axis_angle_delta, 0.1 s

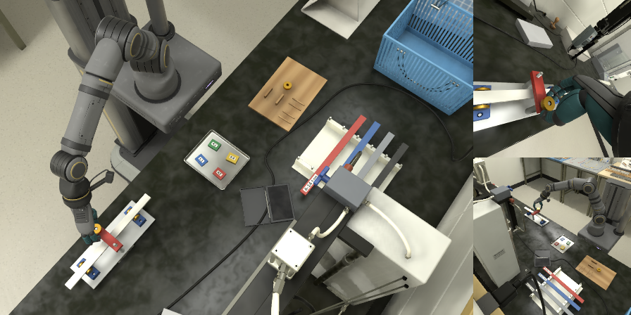R 277 -463 53, -3 2 -100, 65 -76 -3, 26, tips 12 22 104, 20 63 105, 6 58 105. Base. Camera 727 -456 1222, -23 29 -93, 79 61 0

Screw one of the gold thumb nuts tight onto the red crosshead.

position: 0.3 0.0 0.3; rotation: -0.01 -0.05 1.00 36.1; gripper: 2.3; thumb: 0.1 -0.1 0.1; index: 0.1 -0.3 -0.1; middle: 0.0 -0.2 0.0
base: 0.0 0.0 0.0
